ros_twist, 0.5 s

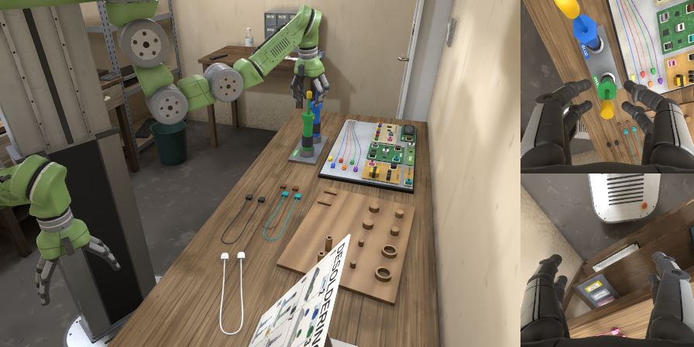R 272 -146 842, 0 0 -100, 9 100 0, 126, tips 18 -74 147, 18 74 147, -18 74 147, -18 -74 147. L 231 689 1021, -2 16 -99, 100 9 -1, 46, tips 18 31 147, 18 -31 146, -18 -31 147, -18 31 147. Base. Camera 959 -232 1427, -63 58 -51, 69 72 -3

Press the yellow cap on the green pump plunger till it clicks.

right_twist: {linear: {x: 0.000, y: 0.001, z: 0.000}, angular: {x: 0.00, y: 0.00, z: 0.00}}
right_gripper: {position: 0.126}
right_thumb: {thumb_x: 0.000, thumb_y: 0.000, thumb_z: 0.000}
right_index: {index_x: 0.000, index_y: 0.000, index_z: 0.000}
right_middle: {middle_x: 0.000, middle_y: 0.000, middle_z: 0.000}
right_ring: {ring_x: 0.000, ring_y: 0.000, ring_z: 0.000}
left_twist: {linear: {x: 0.001, y: -0.012, z: -0.100}, angular: {x: -0.28, y: -0.02, z: 0.00}}
left_gripper: {position: 0.046}
left_thumb: {thumb_x: 0.000, thumb_y: 0.000, thumb_z: 0.000}
left_index: {index_x: 0.000, index_y: 0.000, index_z: 0.000}
left_middle: {middle_x: 0.000, middle_y: 0.000, middle_z: 0.000}
left_ring: {ring_x: 0.000, ring_y: 0.000, ring_z: 0.000}
cmd_vel: {linear: {x: 0.000, y: 0.000}, angular: {z: 0.000}}
